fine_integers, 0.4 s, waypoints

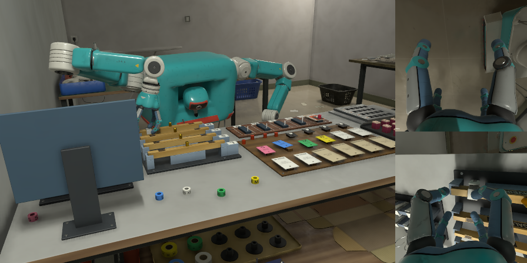R 325 -329 891, -6 -24 -97, 82 54 -18, 60, tips 0 -37 123, 32 0 118, 0 37 123, -37 0 123. L 145 399 544, 0 0 -100, 55 -83 0, 126, tips 0 73 123, 73 0 123, 0 -73 123, -73 0 123. Base. Camera 1358 -677 1241, -83 45 -33, 49 87 -4
32497,-32852,89149,14260,27003,-3771,5988,0,-3668,12320,3197,0,11760,0,3659,12262,-3685,0,12334,14537,39938,54413,30063,9088,-30,12610,0,7270,12313,7279,0,12309,0,-7279,12309,-7280,0,12308,0,0,0

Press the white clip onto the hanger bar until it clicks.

32849,-33383,87971,14299,26743,-3997,6007,0,-3636,12313,4218,0,12668,0,3675,12258,-3695,0,12328,14661,39854,54481,30089,9095,-69,12610,0,7274,12311,7282,0,12307,0,-7282,12307,-7281,0,12307,0,-2,0
